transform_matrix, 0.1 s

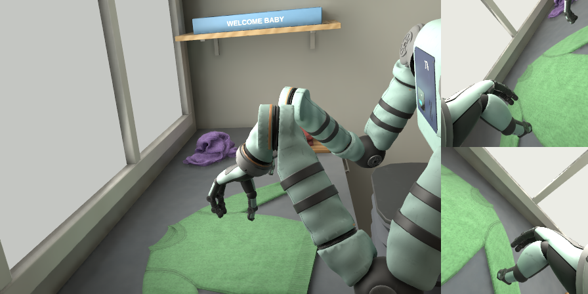R 454 -139 888, -1 0 -100, 100 -8 -1, 48, tips 13 9 105, 18 69 106, 3 69 105. L 441 159 927, -1 1 -100, -97 23 1, 48, tips 13 -9 105, 18 -69 106, 4 -69 105. Base. Camera 253 803 1290, 29 -90 -32, -96 -27 -9
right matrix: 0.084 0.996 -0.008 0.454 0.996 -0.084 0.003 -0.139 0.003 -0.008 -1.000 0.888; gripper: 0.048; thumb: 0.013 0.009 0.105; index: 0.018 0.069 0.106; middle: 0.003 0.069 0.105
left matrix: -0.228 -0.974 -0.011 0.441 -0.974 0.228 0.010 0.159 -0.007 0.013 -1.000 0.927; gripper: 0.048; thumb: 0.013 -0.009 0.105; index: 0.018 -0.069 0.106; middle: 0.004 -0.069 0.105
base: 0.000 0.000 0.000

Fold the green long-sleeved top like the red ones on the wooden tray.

right matrix: 0.127 0.992 0.003 0.482 0.992 -0.127 0.001 -0.126 0.002 0.003 -1.000 0.884; gripper: 0.032; thumb: 0.014 0.027 0.103; index: 0.018 0.059 0.105; middle: 0.003 0.064 0.104
left matrix: -0.353 -0.935 -0.007 0.478 -0.935 0.353 0.003 0.163 -0.001 0.007 -1.000 0.920; gripper: 0.031; thumb: 0.014 -0.027 0.103; index: 0.018 -0.059 0.105; middle: 0.004 -0.063 0.104
